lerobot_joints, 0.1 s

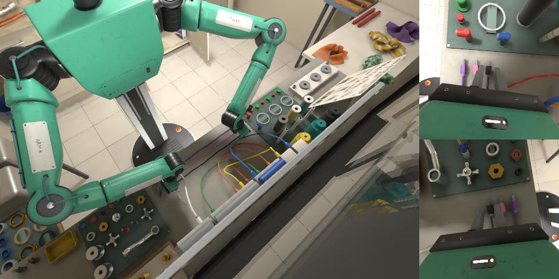R joints 70 24 -109 100 -117 97 -5, 474 -163 43, -1 -50 -87, -100 1 0, 24. L joints 76 48 -118 109 -128 86 -22, 478 353 44, 6 50 -86, 99 -12 0, 24. Torso joints 786. Base. Camera 756 -107 923, -35 28 -89, 63 78 0
{"right_j1.pos": 70.3, "right_j2.pos": 24.0, "right_j3.pos": -109.4, "right_j4.pos": 100.3, "right_j5.pos": -117.1, "right_j6.pos": 97.5, "right_j7.pos": -4.7, "right_grip.pos": 22, "left_j1.pos": 76.0, "left_j2.pos": 47.8, "left_j3.pos": -118.0, "left_j4.pos": 108.9, "left_j5.pos": -127.8, "left_j6.pos": 85.7, "left_j7.pos": -21.9, "left_grip.pos": 22, "t1.pos": 786.0, "forward.pos": 0.0, "left.pos": 0.0, "turn_left.pos": 0.0}

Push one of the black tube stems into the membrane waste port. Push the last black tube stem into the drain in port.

{"right_j1.pos": 69.6, "right_j2.pos": 23.7, "right_j3.pos": -109.7, "right_j4.pos": 99.4, "right_j5.pos": -117.7, "right_j6.pos": 96.8, "right_j7.pos": -4.9, "right_grip.pos": 22, "left_j1.pos": 75.1, "left_j2.pos": 47.1, "left_j3.pos": -118.1, "left_j4.pos": 107.6, "left_j5.pos": -128.2, "left_j6.pos": 85.0, "left_j7.pos": -21.8, "left_grip.pos": 22, "t1.pos": 785.9, "forward.pos": -0.1, "left.pos": 0.0, "turn_left.pos": 0.0}
